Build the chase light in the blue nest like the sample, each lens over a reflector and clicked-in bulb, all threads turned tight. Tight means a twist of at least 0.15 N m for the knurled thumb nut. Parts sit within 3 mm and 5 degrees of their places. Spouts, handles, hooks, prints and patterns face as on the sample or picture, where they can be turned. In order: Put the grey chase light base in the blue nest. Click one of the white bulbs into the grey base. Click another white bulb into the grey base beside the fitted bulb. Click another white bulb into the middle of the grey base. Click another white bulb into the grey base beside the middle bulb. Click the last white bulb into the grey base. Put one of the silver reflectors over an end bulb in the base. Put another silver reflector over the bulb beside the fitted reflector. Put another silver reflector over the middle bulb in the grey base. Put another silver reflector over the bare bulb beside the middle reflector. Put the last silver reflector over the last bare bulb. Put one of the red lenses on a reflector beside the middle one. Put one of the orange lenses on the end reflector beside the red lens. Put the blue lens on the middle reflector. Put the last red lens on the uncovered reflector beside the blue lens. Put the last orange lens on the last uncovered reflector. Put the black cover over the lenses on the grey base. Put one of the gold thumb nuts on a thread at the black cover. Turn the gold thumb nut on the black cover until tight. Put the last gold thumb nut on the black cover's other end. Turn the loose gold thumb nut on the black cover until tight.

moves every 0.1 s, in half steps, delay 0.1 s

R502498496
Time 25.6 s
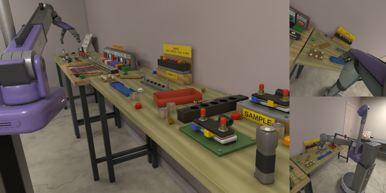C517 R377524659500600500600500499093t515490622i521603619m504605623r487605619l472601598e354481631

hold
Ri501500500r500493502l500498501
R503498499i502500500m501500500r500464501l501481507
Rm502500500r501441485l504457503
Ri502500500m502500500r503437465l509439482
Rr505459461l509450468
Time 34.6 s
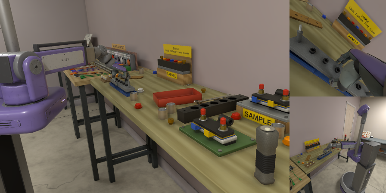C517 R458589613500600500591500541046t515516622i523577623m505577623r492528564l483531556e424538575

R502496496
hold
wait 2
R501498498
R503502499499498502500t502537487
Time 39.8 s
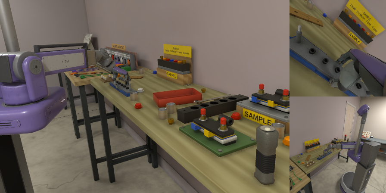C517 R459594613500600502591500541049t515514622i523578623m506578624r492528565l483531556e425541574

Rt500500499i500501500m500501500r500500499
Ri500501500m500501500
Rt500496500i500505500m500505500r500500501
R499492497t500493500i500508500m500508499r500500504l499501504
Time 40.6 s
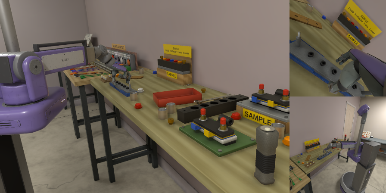C517 R459585613500600501591500541062t515508622i523585623m506586623r491530575l483531566e425536574

R499476497r500501503l499501506
Rr500501501
Rl500501502
hold
hold
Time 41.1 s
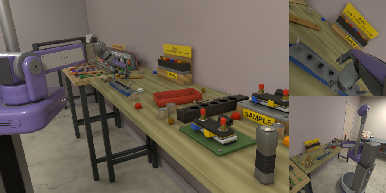C517 R458584613500600500591500541061t515509622i523585623m506585623r491532578l482532570e425533574

Rt501498500i499504499m500494498
Rt500491501i496510498m499481493
Rt500485501i494515497m499460477
Rt500484500i494514496m500460470
Rt500489499i495509497m501473477
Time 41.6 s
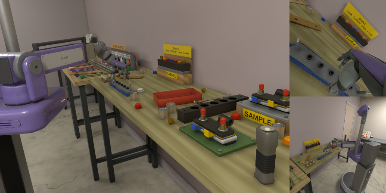C517 R458584613500600500591500541063t515496623i518599620m505549605r491532578l482532570e425533574

Rm501489487
Rm501495492
Ri500501500m500497493
R500494500m500498495
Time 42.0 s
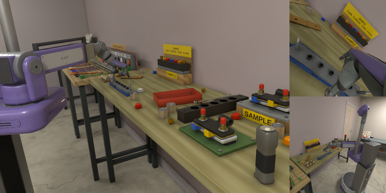C517 R458584613500600500591500541065t515491622i515603619m506537589r491532578l482532570e425533574

R498478505
R493466521
R481470553
R473484582t500503500i500498501
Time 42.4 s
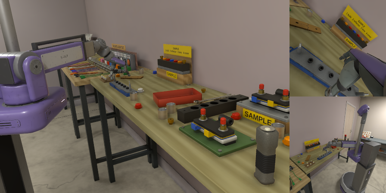C517 R457579618500600500591500541065t515491622i516603619m506536587r491532578l482532570e423529580

R468494597t501507500i500495501
R467500601500500500500t501510500i500492502
R466502598t500511500i499491502
R465504600t500511500i500494502
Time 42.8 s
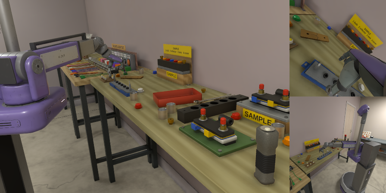C517 R450579639500600500591500541051t515500622i515596620m506536587r491532578l482532570e419529600

R464502602t500511500
R467502599t500511500i500495501
R466504598i500493501
R466504597t500506500i500490501
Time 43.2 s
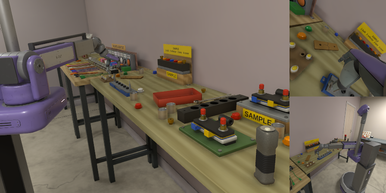C517 R443580661500600499591500541036t515512622i515589622m506536587r491532578l482532570e413530621

R467504595t500504500i500492501
R472506584t500503500i500491500
R481510557t500503500i500490500
R488510532t500504500i500489500
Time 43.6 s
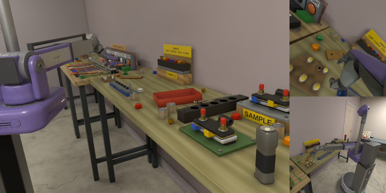C517 R437582679500600500591500541024t515517622i516577623m506536587r491532578l482532570e409531638

R494504513t500506500
Rt500506500i500497500
Rt500506500i500497500
Rt500502500i500497500
